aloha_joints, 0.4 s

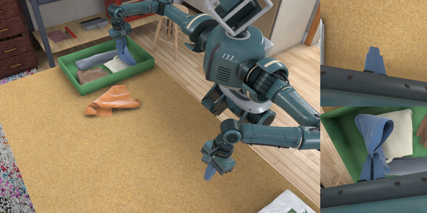R joints 82 91 -71 102 -86 109 -82, 326 -502 128, -14 -1 -99, 99 7 -14, 3. L joints 121 80 -115 116 -91 80 36, 428 372 119, 27 -1 -96, 0 -100 1, 0. Torso joints 278. Base. Camera 871 787 999, -37 -62 -69, -86 51 1
[2.104, 1.395, -1.999, 2.027, -1.597, 1.391, 0.625, 0.00, 1.440, 1.590, -1.247, 1.786, -1.505, 1.901, -1.436, 0.03, 0.278, 0.000, 0.000, 0.000]

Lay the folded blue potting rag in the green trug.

[2.104, 1.395, -1.999, 2.027, -1.596, 1.391, 0.624, 0.04, 1.423, 1.529, -1.257, 1.730, -1.523, 1.921, -1.433, 0.02, 0.278, 0.000, 0.000, 0.000]
